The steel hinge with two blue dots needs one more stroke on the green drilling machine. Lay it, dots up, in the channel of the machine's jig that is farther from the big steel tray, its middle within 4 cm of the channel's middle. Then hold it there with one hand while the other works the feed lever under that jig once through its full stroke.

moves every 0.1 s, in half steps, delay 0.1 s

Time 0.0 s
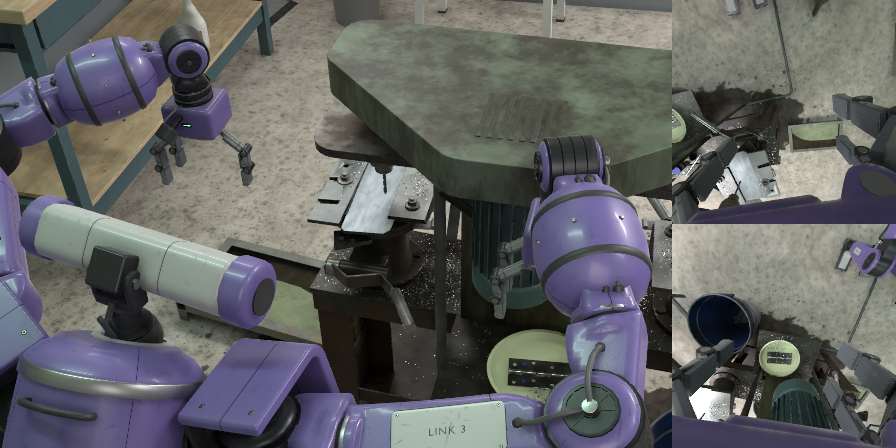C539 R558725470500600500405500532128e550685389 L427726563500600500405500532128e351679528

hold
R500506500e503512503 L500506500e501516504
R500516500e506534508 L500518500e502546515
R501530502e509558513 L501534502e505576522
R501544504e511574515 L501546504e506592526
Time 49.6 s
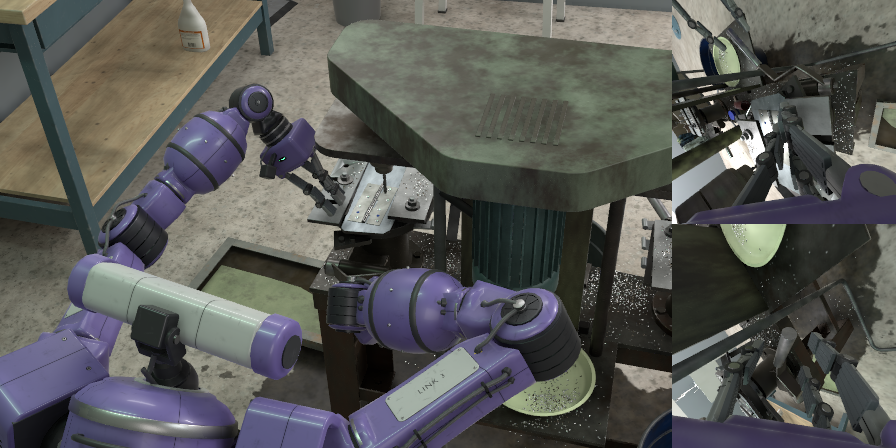C539 R504788534532572562421556476060e547714448 L475766595557580482424560525010e388744546

R484466471 L440482477498502500530
R490478481 L460488486
L481496493
R499498498
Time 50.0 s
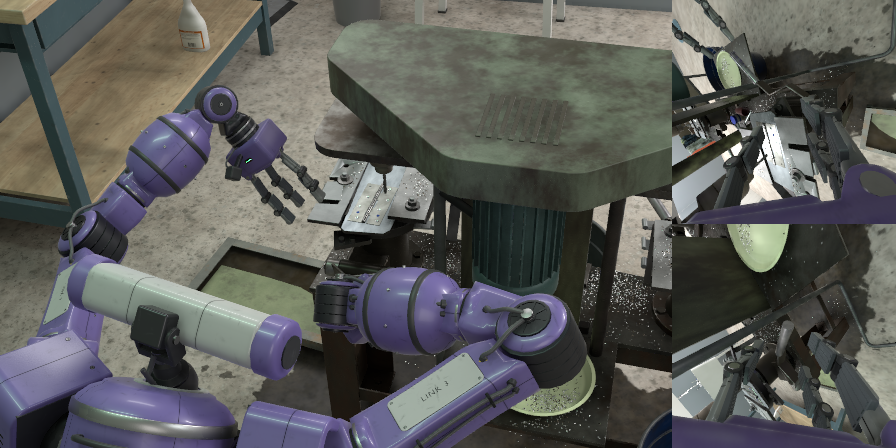C539 R501780528532572562421556476060e548712444 L461762590557580482424560525060e372746546

R500500500
hold
hold
L500500500
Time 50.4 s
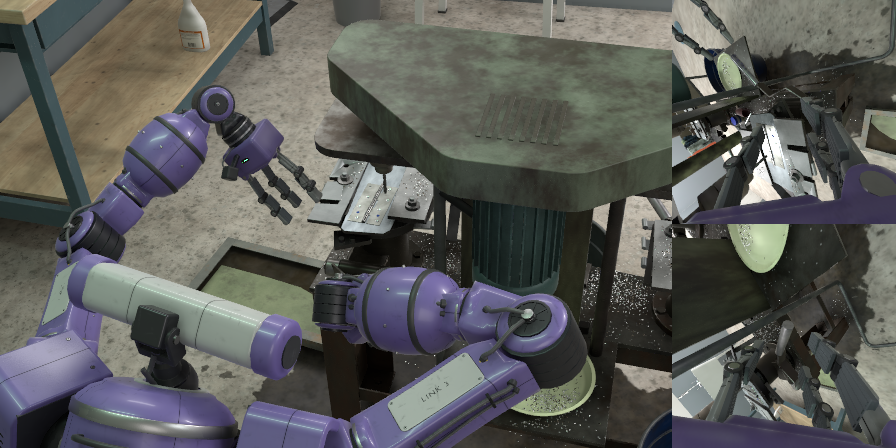C539 R501780527532572562421556476060e548712444 L461762590557580481424560525060e372746546

hold
hold
hold
hold
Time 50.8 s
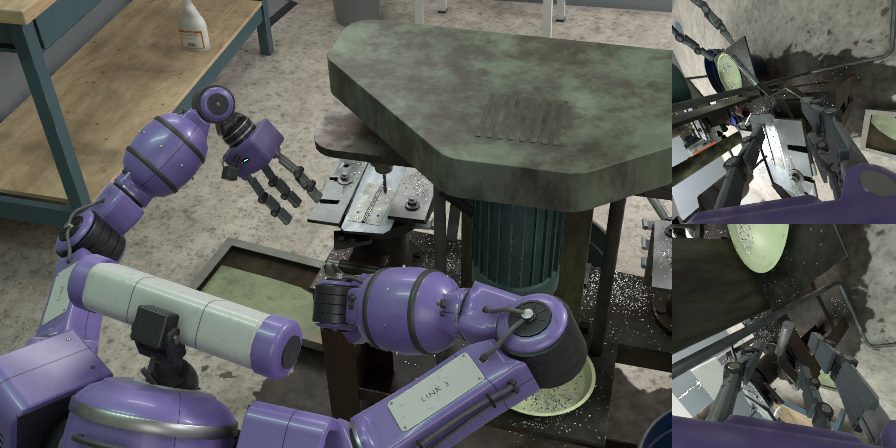C539 R501780527532572562421556476060e548712444 L461762590557580481424560525060e372746546

hold
hold
hold
hold
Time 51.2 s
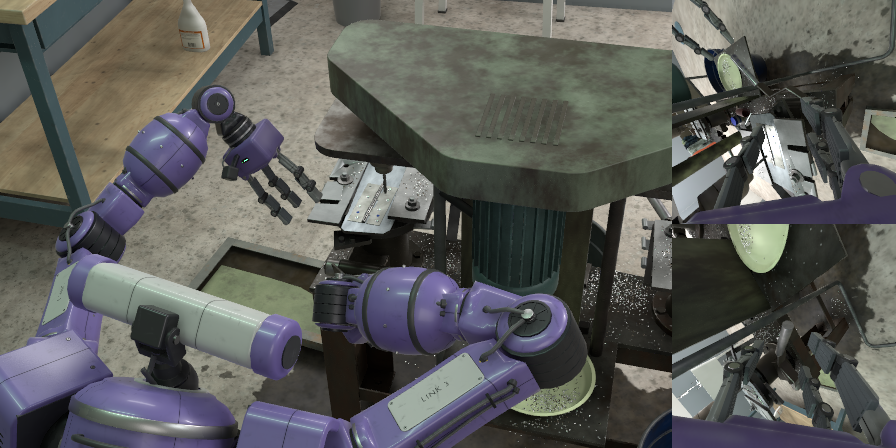C539 R501780527532572562421556476060e548712444 L461762590557580481424560525060e372746546

done
